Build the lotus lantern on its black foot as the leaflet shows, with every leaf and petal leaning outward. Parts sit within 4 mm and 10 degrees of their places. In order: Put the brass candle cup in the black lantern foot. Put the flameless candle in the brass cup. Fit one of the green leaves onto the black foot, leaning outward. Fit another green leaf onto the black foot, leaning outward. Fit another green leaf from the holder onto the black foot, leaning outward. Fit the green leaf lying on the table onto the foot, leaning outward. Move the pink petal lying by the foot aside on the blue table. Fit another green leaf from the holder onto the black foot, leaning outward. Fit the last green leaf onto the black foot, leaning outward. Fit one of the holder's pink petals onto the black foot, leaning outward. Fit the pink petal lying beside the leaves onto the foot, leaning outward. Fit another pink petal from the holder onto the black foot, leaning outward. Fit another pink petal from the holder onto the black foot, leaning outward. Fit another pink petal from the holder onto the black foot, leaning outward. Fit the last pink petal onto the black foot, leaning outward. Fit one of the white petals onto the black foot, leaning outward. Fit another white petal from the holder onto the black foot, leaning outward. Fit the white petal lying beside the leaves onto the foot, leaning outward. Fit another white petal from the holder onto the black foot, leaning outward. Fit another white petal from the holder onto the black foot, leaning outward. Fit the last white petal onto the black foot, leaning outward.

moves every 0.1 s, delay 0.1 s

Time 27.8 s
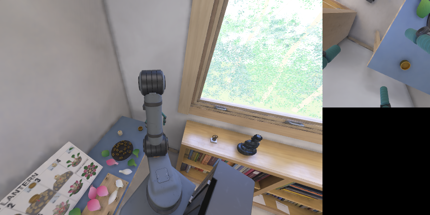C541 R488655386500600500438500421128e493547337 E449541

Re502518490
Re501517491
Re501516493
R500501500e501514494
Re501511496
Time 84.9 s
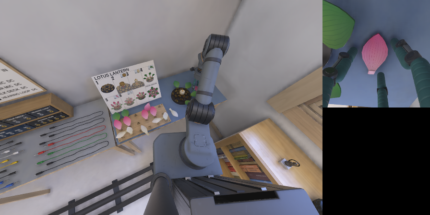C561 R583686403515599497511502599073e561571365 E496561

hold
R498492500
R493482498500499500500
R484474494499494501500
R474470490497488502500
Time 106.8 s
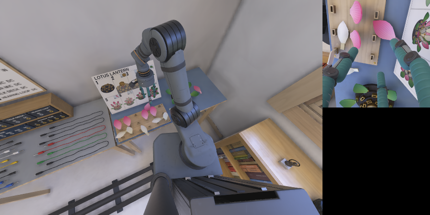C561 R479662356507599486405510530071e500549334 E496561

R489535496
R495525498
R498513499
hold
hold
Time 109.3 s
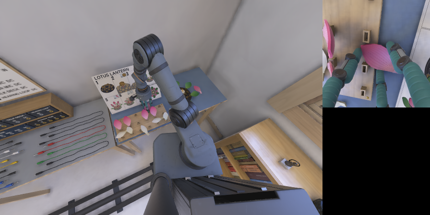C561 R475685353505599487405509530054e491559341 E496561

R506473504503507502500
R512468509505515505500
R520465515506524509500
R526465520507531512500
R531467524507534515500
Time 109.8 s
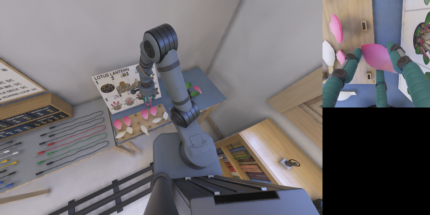C561 R481669358492600496417496556054e510545332 E496561

R532472525505534516500
R531478524503531516500
R529483523502528516500e550495493
R527487521501525516500
R526490519499523517500
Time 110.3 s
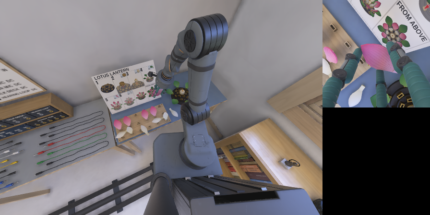C561 R496657370469594515462474589054e534540326 E496561

R527492521498524519500e543504505
R529494523497526522500e546509508
R533496526495527525500e548515514
R536500529493528528500e547521523
R536507529492528530500
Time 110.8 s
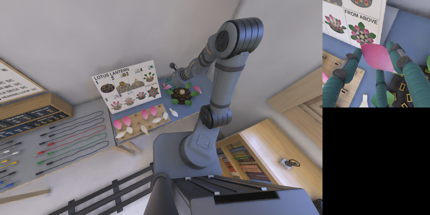C561 R512653381447580530517475595054e557543330 E496561

R534514527491526531500
R528518523490521529500
R521521516491516524500
R512521509494510515500
R505518504
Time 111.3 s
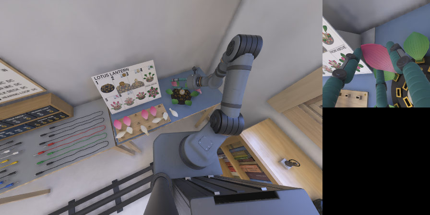C561 R528661394428554545559513579054e579563348 E496561

R501511501499501501500
hold
hold
hold
hold
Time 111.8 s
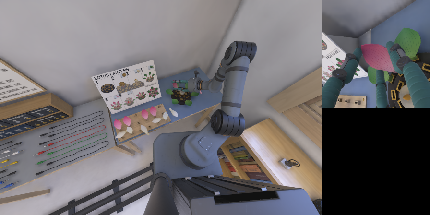C561 R530666395428551547562518577054e582570352 E496561

R499504500500499501500
R499507499499499502500
R500507500
R500505500
R500505500
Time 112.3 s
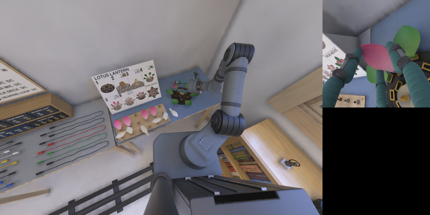C561 R529669395426550546561520577054e583573354 E496561

R500505500
hold
hold
hold
R499503500499500499500
R499505501498500498514
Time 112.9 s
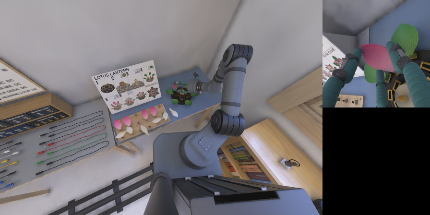C561 R529670395426550546561520577054e582574355 E496561

R499504501
hold
hold
R500500500
hold
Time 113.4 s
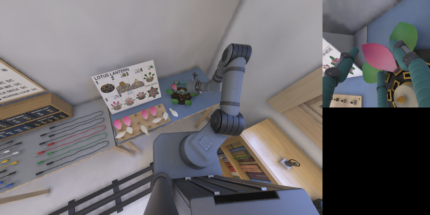C561 R529671395427552545561520577068e582574355 E496561

hold
hold
R506496496
R513491492
R520486487500499499500
R524482482500498496500
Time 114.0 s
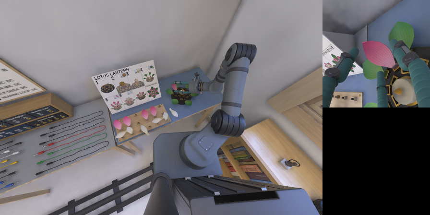C561 R533669393427552545561520577068e584572353 E496561

R529481476501494487500
R533483473502488477500
R536489479502483470500
R539496489501480468500
R538502501499480470500
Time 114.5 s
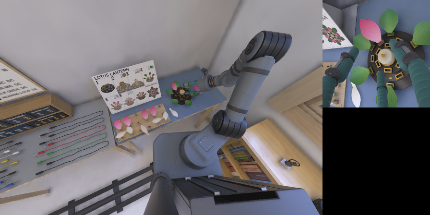C561 R550660381443575534548497588068e586553335 E496561

R536506511498481473503
R533511518497482475500
R531515523496482477500
R531520529495481478500
R532524534494480478500
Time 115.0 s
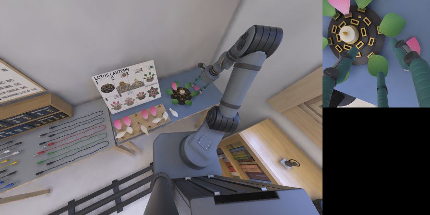C561 R571667390476596513505488599071e578552342 E496561

R529528535493482480500
R524529532493485483500
R515525523496490488500
R508520514499495493500
R503511506500498497500
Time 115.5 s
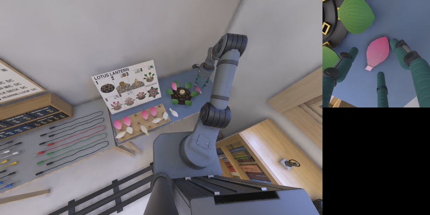C561 R581679403498600500480500598071e573566358 E496561

R501504502
hold
hold
hold
hold
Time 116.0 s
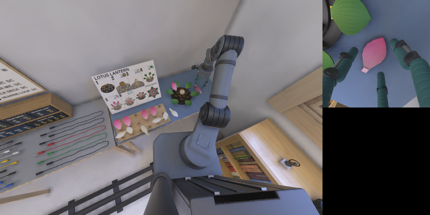C561 R581681405500600500480500598071e573569361 E496561

R500508500
R500515500
R501515500
R501511500
R500505500501500500500
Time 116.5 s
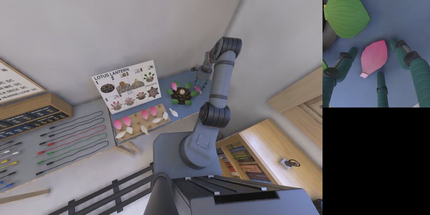C561 R582686404500600500480500598071e573572362 E496561

hold
R500500500
R500500500500500500472
hold
R500500500
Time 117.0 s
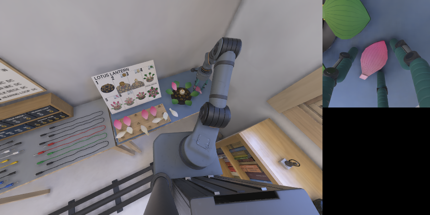C561 R582687405500600501480499598067e573572362 E496561

hold
hold
hold
hold
hold
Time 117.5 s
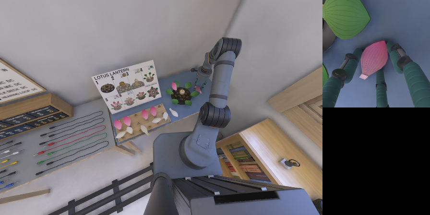C561 R582687405500600501480499598055e573572363 E496561

hold
hold
R499492499
R498483498500499501500
R493476493499494504500
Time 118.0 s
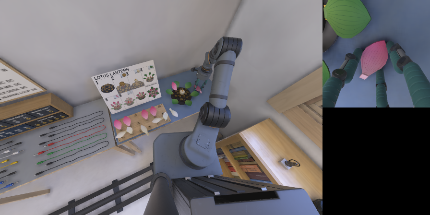C561 R581685404500600501479499598054e573571362 E496561

R488472488497489507500
R481468483496484511500
R474466479495480515500
R469467476496477518500
R466469476497476520500
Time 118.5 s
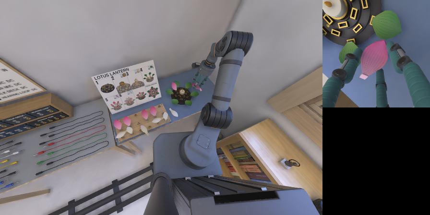C561 R572668396483598493454498589054e574562355 E496561

R463472476499475522500
R462476478501475523500
R460481479502476524500
R459486481504476525500
R460493484506477526500
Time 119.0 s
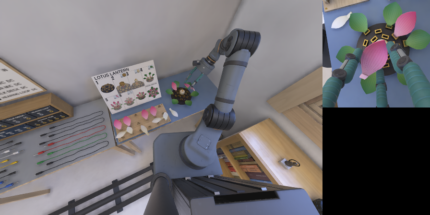C561 R550655383449583478424467556054e577560351 E496561

R462498487507478527500
R464505490509480527500
R467512493510483526500
R473517496510486523500
R480520499509490519500
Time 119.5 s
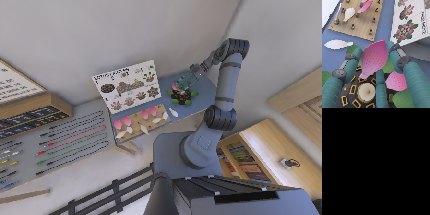C561 R532657378426559468433429523054e578571358 E496561

R488521500506494512500
R495518500503498505500
R499511500
hold
R500500500
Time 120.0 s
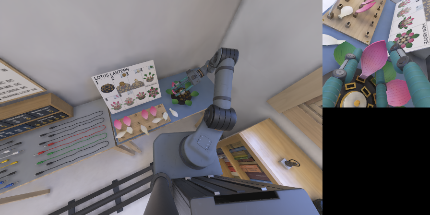C561 R528666378420550466444418513054e579585365 E496561

hold
R500501500
R500504500499499500500
R501506500498499501500
R501506501
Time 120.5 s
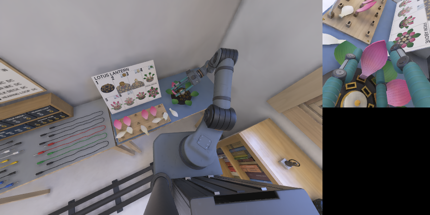C561 R528667378421549465443419513054e579585365 E496561

R500505501
R500505500
R500504500
R500503500
hold
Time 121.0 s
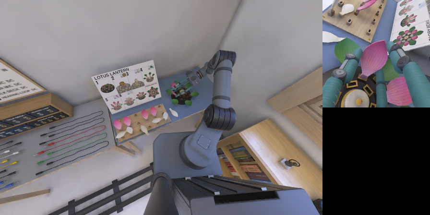C561 R528669378420549464444418514054e579589367 E496561

hold
hold
R499503499501500498500
R499505499501500497513
R499504500
hold
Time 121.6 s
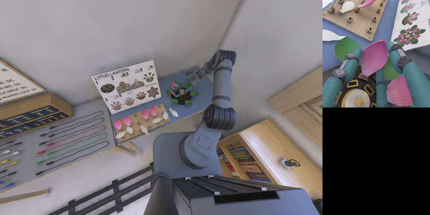C561 R528671378422551465442420513057e578588367 E496561

R500501500
hold
hold
hold
R505494502
R508487503500499499500
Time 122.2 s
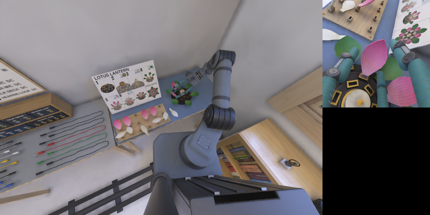C561 R528671378422551465442420513067e579588366 E496561

R502478500501499493500e495475489
R491471494501498487492
R478465486501498482500
R468464482501497479484
R461468478501497478500
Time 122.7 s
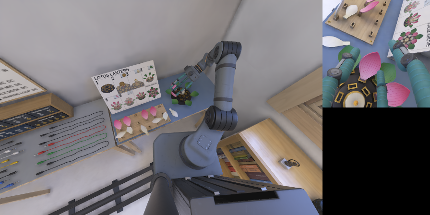C561 R525659376432564464428431511061e571571359 E496561

R458473476501497478490
R457480476500497478500
R456486476500498479488
R455493475501498479500
R454498474501498478486
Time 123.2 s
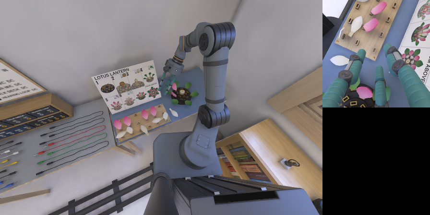C561 R501645362469588464405469505036e539549340 E496561

R452505473501498477500
R452512473501498476493
R455521474502498476500
R459527475502498477500
R468531478502498480500
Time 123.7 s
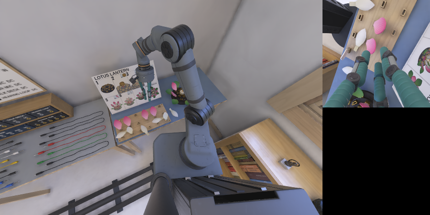C561 R478650349508594466400509501024e510553338 E496561

R478531482501498484500
R489526487501499490500
R497520492501500496500
R500511497
hold
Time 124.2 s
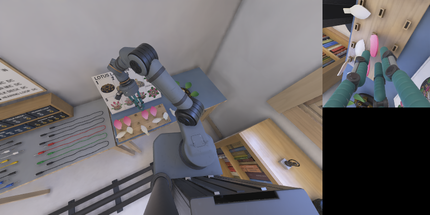C561 R468664340533589469406534499024e485566337 E496561

R500500500500500500500
hold
hold
R503510498
R506520495500501501500
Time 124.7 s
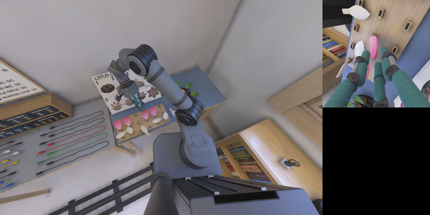C561 R468666340533589469406534499024e484567337 E496561

R507521494
R506516495
R504509497
R501503499
hold
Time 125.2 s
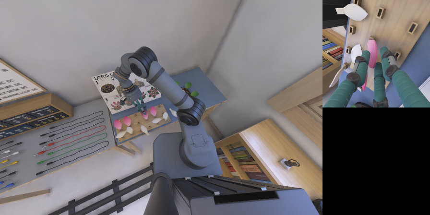C561 R471674338532589469406534500024e484569337 E496561

R500500500500500500476
hold
hold
hold
hold
hold
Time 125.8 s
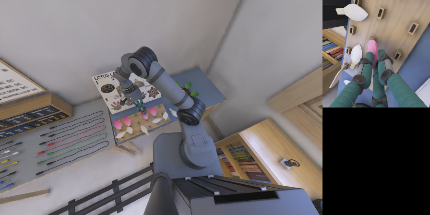C561 R471674337532589468406534500010e484569337 E496561

hold
hold
hold
hold
R499495502
